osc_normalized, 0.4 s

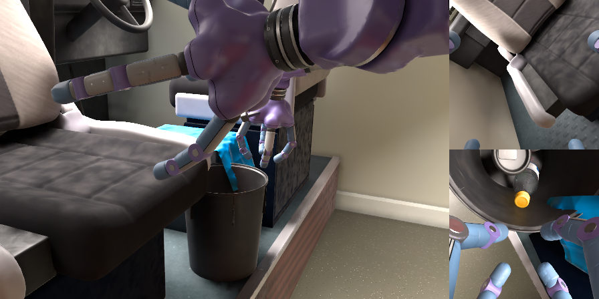R 587 -345 312, 15 -13 -98, 26 -95 16, 61, tips 0 -41 179, 41 0 179, 0 40 179, -40 0 178. L 587 388 630, 93 -23 -29, -25 -97 -2, 195, tips 0 110 179, 110 0 179, 0 -110 179, -110 0 179. Camera 340 872 713, 27 -91 -30, -96 -29 1

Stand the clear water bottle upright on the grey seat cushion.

[0.038, 0.023, -0.014, 0.044, -0.057, -0.060, 0.36, 0.000, 0.000, 0.000, 0.000, 0.000, 0.000, 0.000, 0.000, 0.000, 0.000, 0.000, 0.000, 0.000, 0.000, 0.000, 0.000, 0.000, 0.000, -1.00, 0.000, 0.000, 0.000, 0.000, 0.000, 0.000, 0.000, 0.000, 0.000, 0.000, 0.000, 0.000]
